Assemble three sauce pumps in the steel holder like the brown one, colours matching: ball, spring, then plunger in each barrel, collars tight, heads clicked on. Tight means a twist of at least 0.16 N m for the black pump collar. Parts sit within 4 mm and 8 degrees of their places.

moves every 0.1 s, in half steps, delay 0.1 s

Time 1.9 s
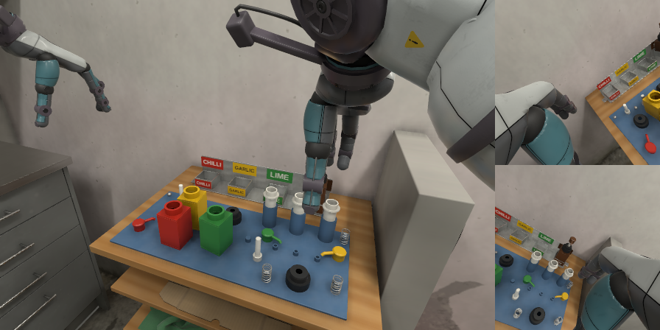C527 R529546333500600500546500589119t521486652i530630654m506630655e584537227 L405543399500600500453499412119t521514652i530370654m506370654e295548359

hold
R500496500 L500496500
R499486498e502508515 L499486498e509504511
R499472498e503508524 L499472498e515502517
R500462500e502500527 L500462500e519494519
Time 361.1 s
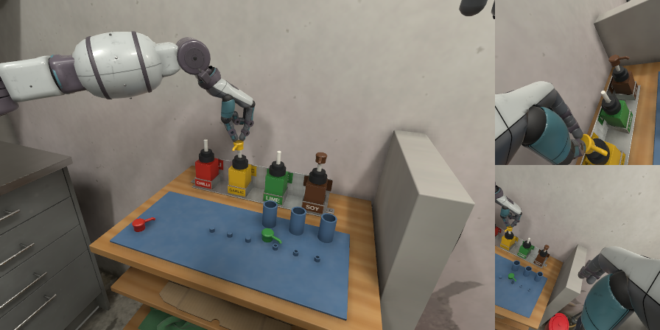C527 R544491301500600500546500589119t521486652i530630654m506630655e583509204 L495569436501600501410501456000t521454653i524428655m509446587e366528384

L419506437501438502500m500501504
L413516431500432500500m500500503
L415524430498432501500m500499502
L416532432498434504500m500499502
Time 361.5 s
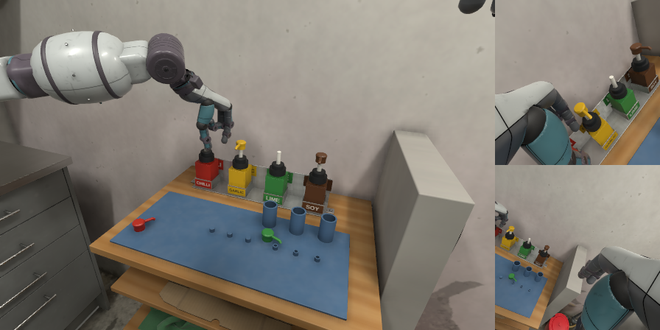C527 R543491301500600501546500589119t521486652i530630654m506630655e582508204 L479571423501600501437502422023t521472653i522411655m509447592e349529382

L417536433498434504500m500499501e464502491
L417540433499432503500e473504493
L417540433499432503500e481498495
L417544433498434504500e489502497
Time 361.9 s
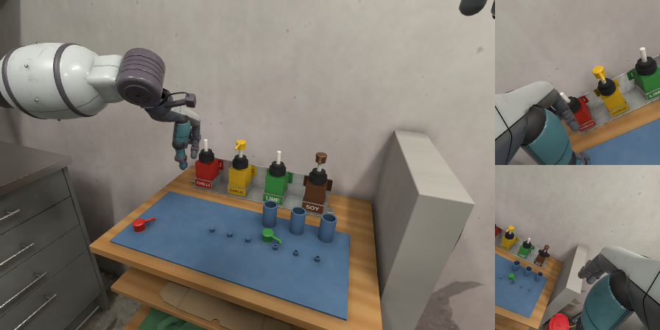C527 R543491301500600500546500589119t521486652i530630654m506630655e583509204 L461578409501600501481502402024t521473653i522411655m509446593e339530380

L419546437498436504500e493512497
L421556436496438505500e496520498
L426560440496440505500e500500500
L430568442496442505500e507478503
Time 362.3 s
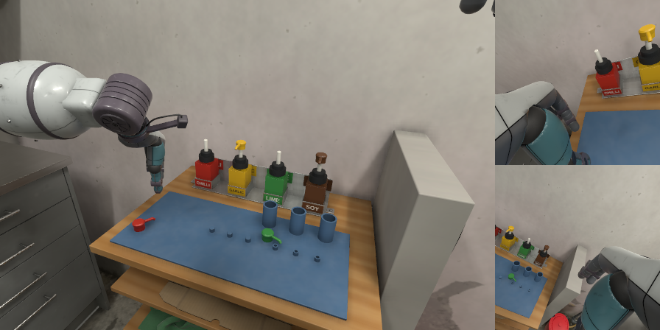C527 R543491301500600501546500589119t521486652i530630654m506630655e582508204 L444588396501600501527500404024t521473653i522411655m509446593e336533378

L443568453498452504500e508466505
L461570467498468504500e510468505
L478554483498482504500e515476505
L491526494e514488503
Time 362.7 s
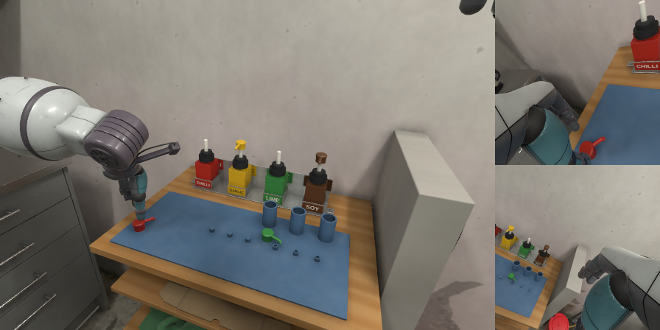C527 R543491301500600500546500589119t521486652i530630654m506630655e583509204 L433602387501600501554500416024t521473653i522411655m509446593e336528379

L499506498
hold
hold
L499520503
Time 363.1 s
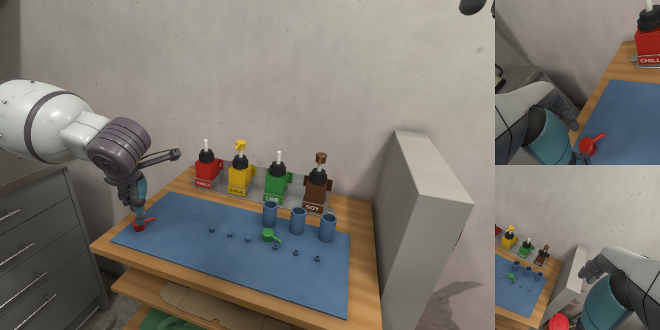C527 R543491301500600500546500589119t521486652i530630654m506630655e583509204 L433604387499600500555500417024t521473653i522411655m509446593e337526379

L498540504
L498546504
L499536503
L498522501e503504501
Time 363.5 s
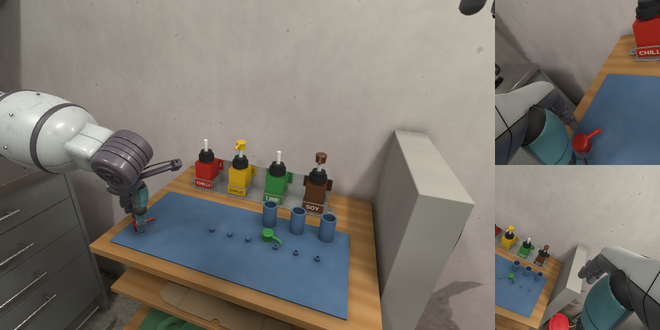C527 R543491301500600500546500589119t521486652i530630654m506630655e582509204 L433611388499600500555500417024t521473653i522411655m509446593e338530379

hold
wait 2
Lt500498500i500501500
Lt500494500i500504500
hold
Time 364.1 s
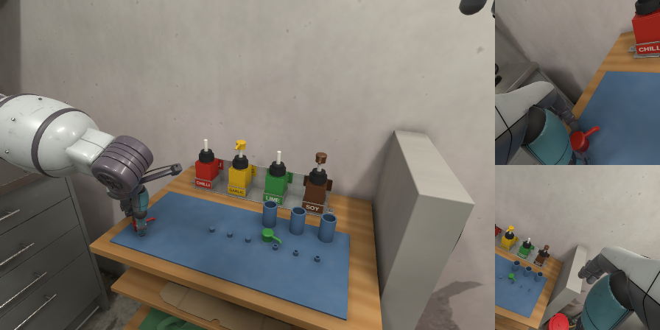C527 R543491301500600500546500589119t521486652i530630654m506630655e583509204 L432613388499600500555500417024t522473653i522411655m509446593e338530379

Li500505500
Lt500495500i501505500
Li501505500
Lt500496500i501505500
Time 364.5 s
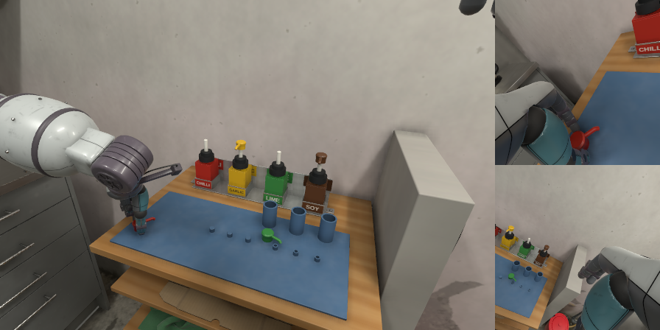C527 R543491301500600500546500589119t521486652i530630654m506630655e583509204 L432613388499600500555500417016t522467653i523416655m509446593e338530379

Lt499499500i500505500
Lt500497499i500503499
Lt500494498i500506498m500500497
Lt501490497i501509497m500501496
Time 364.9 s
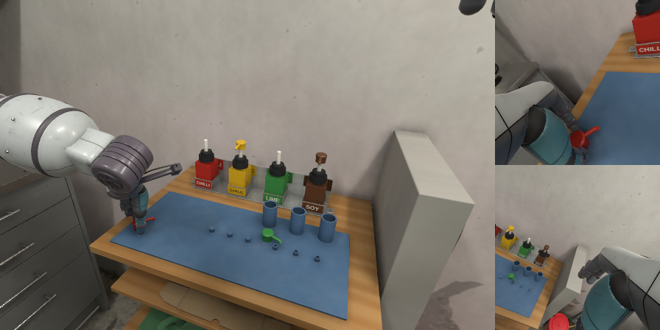C527 R543491301500600500546500589119t521486652i530630654m506630655e583509204 L432613388499600500555500417012t521465653i523418655m509446593e338530379

hold
Lm500500496
Lm500500496
Lm500500496
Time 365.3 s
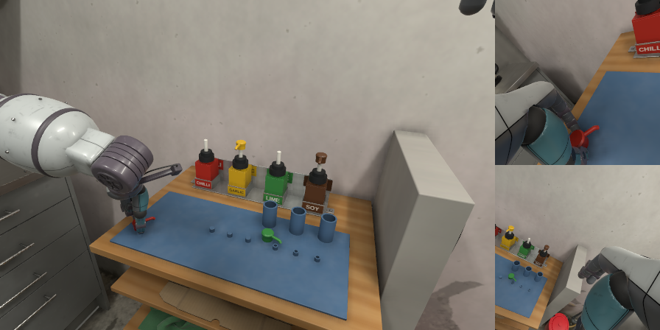C527 R543491301500600500546500589119t521486652i530630654m506630655e583509204 L432613388499600500555500417011t522463653i523419654m509446588e338530379

L500496500m500500496
L503476501498502501500
L506452506500508500500m500500496
L514432522500526500500
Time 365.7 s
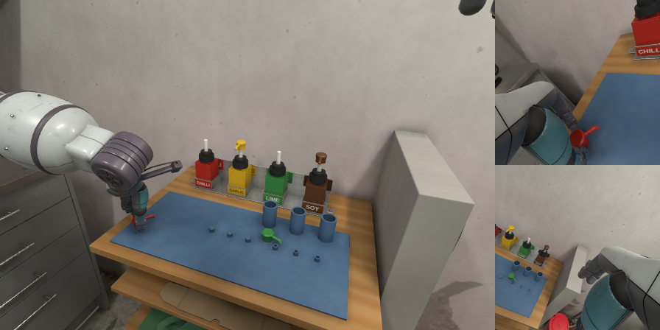C527 R543491301500600500546500589119t521486652i530630654m506630655e583509204 L433610388499600499554500416011t522463653i523419654m509446583e338530379

L524424539500546500500m500499497e468450489
L531426551499560498500e460450485
L533438555499566498500e456462482
L533450555501568497500m500499499e448476480
